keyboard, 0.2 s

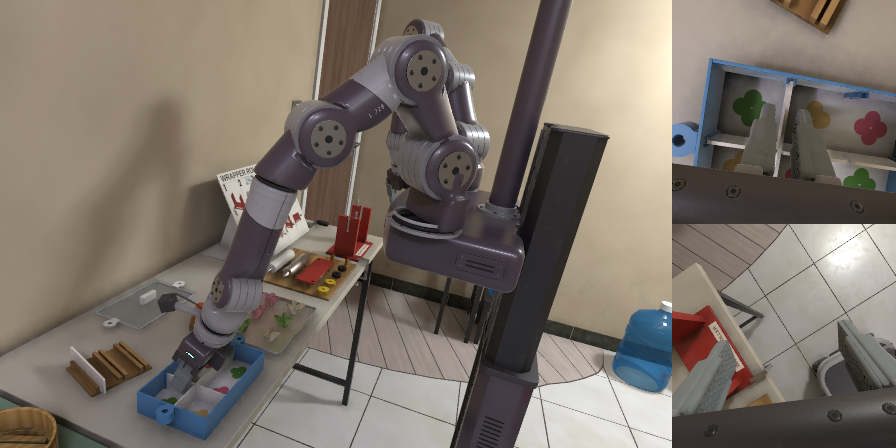R 274 344 1315, 31 89 33, 74 0 -67, 94. L -199 535 626, -39 91 14, 32 0 95, 18. Base. Camera 575, 4 32 95, 99 -13 0

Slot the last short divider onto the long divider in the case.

L> a2 r23 w1
